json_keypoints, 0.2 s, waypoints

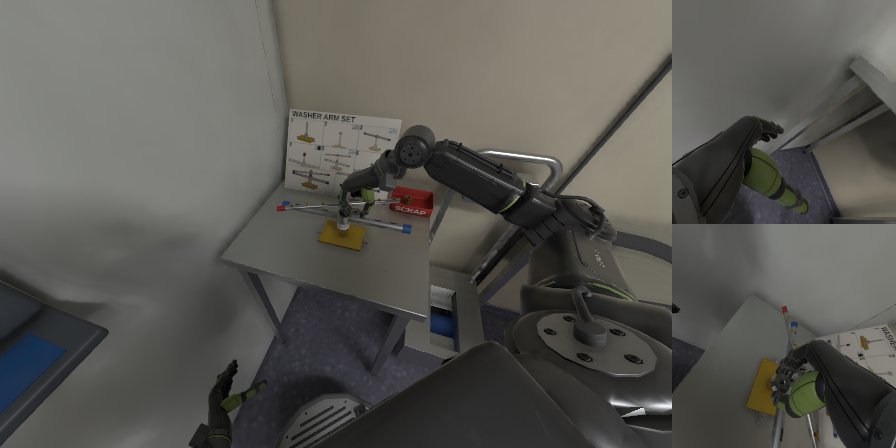R 471 -263 1016, -1 1 -100, 77 63 -1, 22, tips 15 28 124, 24 65 125, 6 66 125, -10 41 58, -21 40 52. L 321 130 686, 51 -76 -41, -75 -63 23, 96, tips 15 12 123, 21 -106 124, 4 -106 125, -13 -107 122, -28 -104 102. Base. Head -24 45. Camera 94 -35 1415, 64 -29 -71, -41 -91 0
{"right": {"points": [473.2, -264.0, 1136.3, 455.0, -276.8, 1016.5, 487.8, -250.0, 1016.2], "thumb": [15.2, 28.2, 124.4], "index": [23.8, 65.5, 125.1], "middle": [6.5, 65.7, 125.1], "ring": [-9.8, 41.1, 57.8], "little": [-21.2, 39.9, 52.3]}, "left": {"points": [259.5, 221.2, 735.0, 277.3, 94.1, 698.9, 363.8, 166.7, 672.5], "thumb": [15.1, 12.0, 123.1], "index": [21.1, -105.7, 124.2], "middle": [4.0, -106.2, 125.3], "ring": [-12.5, -106.9, 121.5], "little": [-28.1, -104.4, 102.2]}, "base": [0.0, 0.0, 0.000], "head": [-0.427, 0.792]}

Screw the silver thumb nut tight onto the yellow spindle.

{"right": {"points": [516.7, -262.2, 1162.0, 505.2, -271.0, 1042.1, 525.6, -252.7, 1041.9], "thumb": [16.2, 42.1, 121.0], "index": [22.7, 59.7, 123.8], "middle": [6.3, 59.7, 123.0], "ring": [-9.9, 41.7, 56.7], "little": [-21.0, 40.4, 51.5]}, "left": {"points": [259.6, 221.4, 734.7, 277.3, 94.2, 698.8, 363.9, 166.7, 672.3]}, "base": [0.2, 0.1, 0.000], "head": [-0.425, 0.791]}
